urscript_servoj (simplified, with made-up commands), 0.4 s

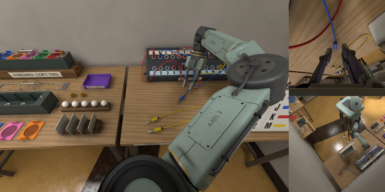R joints 59 116 -112 64 -47 106 48, 692 -262 904, -38 17 -91, -72 -67 17, 29. Torso joints 583. Base. Head -2 47. Camera 235 -3 1312, 68 -2 -73, -3 -100 0
servoj([1.0218, 2.0280, -1.9578, 1.1163, -0.8243, 1.8546, 0.8389])
rq_move(194)
set_torso([0.583])
set_base([0.000, 0.000, 0.0000])
set_head([-0.0340, 0.8202])

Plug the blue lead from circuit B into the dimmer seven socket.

servoj([0.9479, 1.9516, -2.0146, 1.0266, -0.8054, 1.9682, 0.8653])
set_base([0.000, 0.000, 0.0001])
